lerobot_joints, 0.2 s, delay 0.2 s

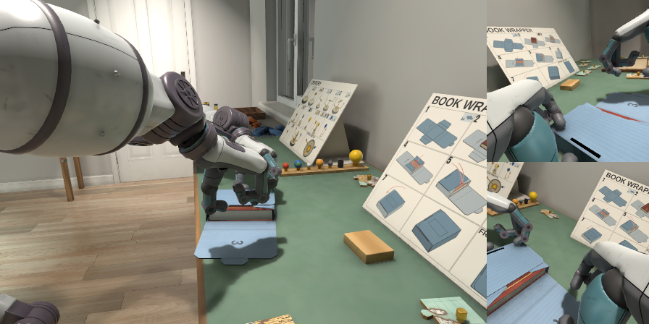R joints 149 48 -117 117 -112 43 -112, 736 -74 877, -3 21 -98, 96 29 4, 26, tips 24 26 133, 25 90 135, 9 54 91. L joints 90 54 -54 102 96 -45 1, 775 133 827, -7 -52 -85, -78 56 -28, 26, tips 24 -26 133, 25 -90 134, 8 -54 93. Torso joints 271. Base. Camera 749 -667 1145, 0 96 -28, 100 -1 -3
{"right_j1.pos": 149.3, "right_j2.pos": 48.1, "right_j3.pos": -117.1, "right_j4.pos": 117.5, "right_j5.pos": -111.9, "right_j6.pos": 42.9, "right_j7.pos": -111.6, "right_grip.pos": 22, "right_thumb_x.pos": 24.0, "right_thumb_y.pos": 25.8, "right_thumb_z.pos": 133.1, "right_index_x.pos": 24.7, "right_index_y.pos": 90.4, "right_index_z.pos": 134.6, "right_middle_x.pos": 8.7, "right_middle_y.pos": 54.3, "right_middle_z.pos": 90.8, "left_j1.pos": 90.3, "left_j2.pos": 54.1, "left_j3.pos": -53.9, "left_j4.pos": 102.4, "left_j5.pos": 96.5, "left_j6.pos": -45.0, "left_j7.pos": 1.5, "left_grip.pos": 22, "left_thumb_x.pos": 23.8, "left_thumb_y.pos": -25.6, "left_thumb_z.pos": 133.2, "left_index_x.pos": 25.2, "left_index_y.pos": -90.0, "left_index_z.pos": 134.2, "left_middle_x.pos": 8.4, "left_middle_y.pos": -54.4, "left_middle_z.pos": 93.3, "t1.pos": 270.6, "forward.pos": 0.0, "left.pos": 0.0, "turn_left.pos": 0.0}

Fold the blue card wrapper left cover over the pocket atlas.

{"right_j1.pos": 149.0, "right_j2.pos": 52.1, "right_j3.pos": -119.9, "right_j4.pos": 116.4, "right_j5.pos": -109.8, "right_j6.pos": 38.4, "right_j7.pos": -138.8, "right_grip.pos": 22, "right_thumb_x.pos": 24.0, "right_thumb_y.pos": 25.2, "right_thumb_z.pos": 132.8, "right_index_x.pos": 24.5, "right_index_y.pos": 90.2, "right_index_z.pos": 134.6, "right_middle_x.pos": 8.7, "right_middle_y.pos": 54.2, "right_middle_z.pos": 93.4, "left_j1.pos": 90.4, "left_j2.pos": 53.3, "left_j3.pos": -54.7, "left_j4.pos": 101.3, "left_j5.pos": 96.3, "left_j6.pos": -45.9, "left_j7.pos": 1.6, "left_grip.pos": 25, "left_thumb_x.pos": 23.9, "left_thumb_y.pos": -25.6, "left_thumb_z.pos": 133.1, "left_index_x.pos": 22.2, "left_index_y.pos": -98.0, "left_index_z.pos": 139.2, "left_middle_x.pos": 8.4, "left_middle_y.pos": -54.2, "left_middle_z.pos": 93.8, "t1.pos": 270.9, "forward.pos": 0.0, "left.pos": 0.1, "turn_left.pos": 0.0}
